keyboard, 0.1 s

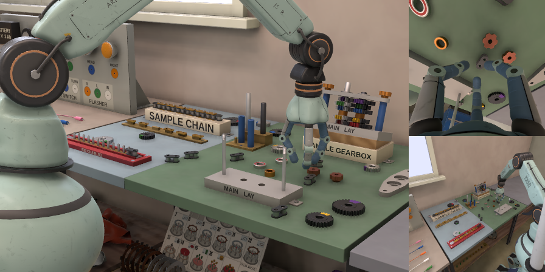R 224 424 1270, -1 100 1, 83 1 -55, 33, tips 0 -25 146, 21 12 146, -21 13 147. Base. Camera 480, 0 28 96, 100 1 0

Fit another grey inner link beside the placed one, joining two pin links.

> d4 f4 s1 x1
